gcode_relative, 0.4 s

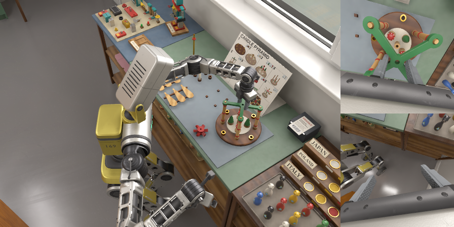R 303 -335 290, 17 30 -94, 87 -50 0, 110. L 559 198 209, 0 0 -100, 51 -86 0, 41. Base. Camera 225 -881 1508, -2 62 -78, 100 -1 -4

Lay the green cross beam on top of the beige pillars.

T2 G91 G1 X-0.1 Y0.0 Z0.9 A0.0 B0.0 C0.0 S58.0
